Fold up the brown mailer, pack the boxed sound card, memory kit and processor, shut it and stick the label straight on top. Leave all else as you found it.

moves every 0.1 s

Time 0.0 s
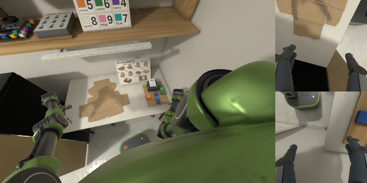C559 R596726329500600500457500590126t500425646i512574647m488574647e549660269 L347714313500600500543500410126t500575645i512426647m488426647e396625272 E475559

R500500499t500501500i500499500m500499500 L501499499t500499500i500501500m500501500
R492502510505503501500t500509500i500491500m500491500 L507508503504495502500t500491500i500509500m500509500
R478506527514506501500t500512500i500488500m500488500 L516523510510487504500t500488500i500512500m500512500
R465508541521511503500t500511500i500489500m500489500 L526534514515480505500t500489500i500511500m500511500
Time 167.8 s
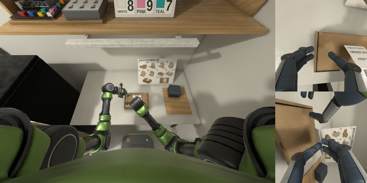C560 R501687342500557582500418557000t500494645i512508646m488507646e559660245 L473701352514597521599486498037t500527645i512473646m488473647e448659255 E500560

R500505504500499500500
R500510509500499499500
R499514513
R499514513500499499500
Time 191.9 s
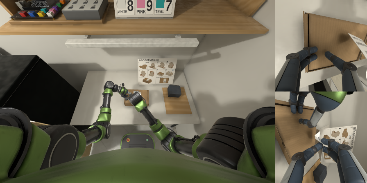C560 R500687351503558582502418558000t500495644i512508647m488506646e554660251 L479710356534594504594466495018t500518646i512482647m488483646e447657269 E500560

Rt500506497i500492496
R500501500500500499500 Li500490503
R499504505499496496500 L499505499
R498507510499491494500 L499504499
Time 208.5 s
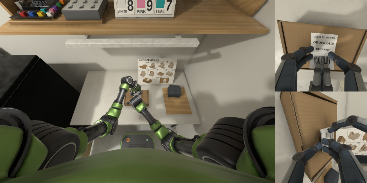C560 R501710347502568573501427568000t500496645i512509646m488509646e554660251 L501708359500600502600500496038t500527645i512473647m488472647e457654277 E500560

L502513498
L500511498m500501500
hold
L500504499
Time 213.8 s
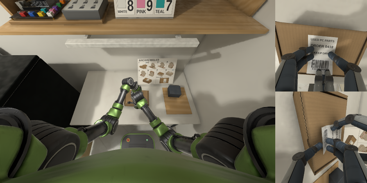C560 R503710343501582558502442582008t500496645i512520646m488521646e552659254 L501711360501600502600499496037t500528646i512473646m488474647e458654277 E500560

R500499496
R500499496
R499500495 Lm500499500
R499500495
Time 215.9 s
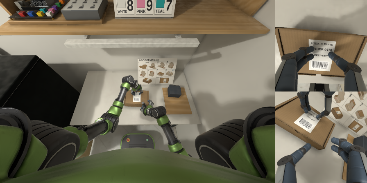C560 R523698329497569573582460541053t500464645i512534646m488534647e570654214 L501709360500600502600500495037t500528646i512474647m488473647e458654277 E500560

R523489491507520519500 L497500450
R523489492507520519500 L498508465
R523490493506520519500 L499516483
R524490494506520519500 L500514496
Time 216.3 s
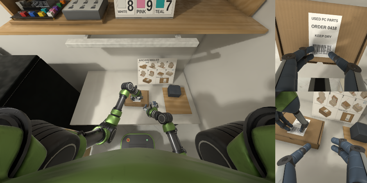C560 R531695328499563578595477519053t500464645i512534646m488534647e568649203 L501710348500600502600500495037t500528646i512474647m488473647e455658267 E500560

R524490494506520519500 L499505500500500500500
R524490494506520519500 L498485500503498499500
R522491494505519518500 L493465500507495498500
R515493495504514512500 L480454504510493496500
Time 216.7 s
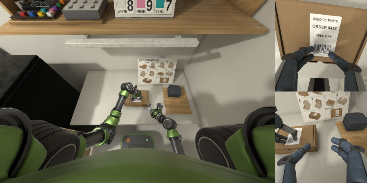C560 R540691325505558581600503492053t500464645i512534646m488534647e563644193 L500707348501600505600499497037t500528646i512474647m488473647e454658264 E500560

L463459507511493496500
L449471510511493496500
L443481513511493497500
L440486514511493497500
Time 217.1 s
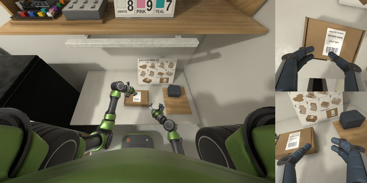C560 R542690324507557582599508485053t500464645i512534646m488534647e563643192 L485695352505598519600494506037t500528646i512474647m488474647e450659257 E500560

L440488515511493497500
L439488514511493497500
L443489513511493497500
L460491509
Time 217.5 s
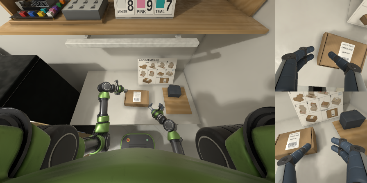C560 R542690324508557582599508486053t500464645i512534646m488534647e563643191 L464691357508594532598488513037t500528646i512474647m488474647e447660253 E500560

hold
L495499501501499501500
hold
hold
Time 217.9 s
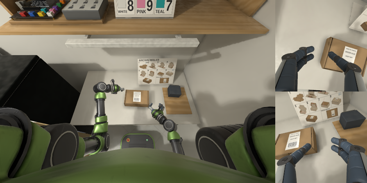C560 R542690324508557582599508486053t500464645i512534646m488534647e563643192 L459690359507593536598487514037t500528646i512474647m488474647e447660253 E500560

hold
hold
hold
L500499499
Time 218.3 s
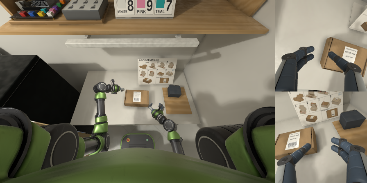C560 R542690324508557582599508486053t500464645i512534646m488534647e563643192 L459690359507593536598487514037t500528646i512474647m488474647e447660253 E500560

hold
hold
hold
hold
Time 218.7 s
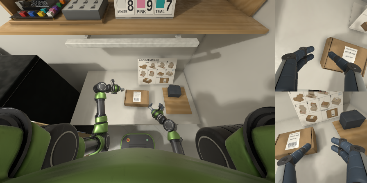C560 R542690324508557582599508486053t500464645i512534646m488534647e563643192 L459690359507593536598487514037t500528646i512474647m488474647e447660253 E500560

done
